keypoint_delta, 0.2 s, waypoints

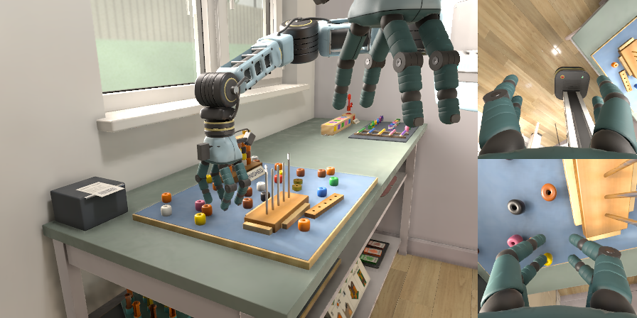R -42 272 707, 0 100 0, 68 0 -73, 33, tips 19 -25 131, 19 25 131, -19 25 131, -19 -25 131. L 153 48 386, 0 100 0, -23 0 97, 112, tips 19 66 131, 19 -66 131, -19 -66 131, -19 66 131. Base. Camera 337, -1 26 97, 100 4 0

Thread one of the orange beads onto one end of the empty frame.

R501482505486500492498500491t500500500i500501500m500501500r500499500 L500500500500500500500500500
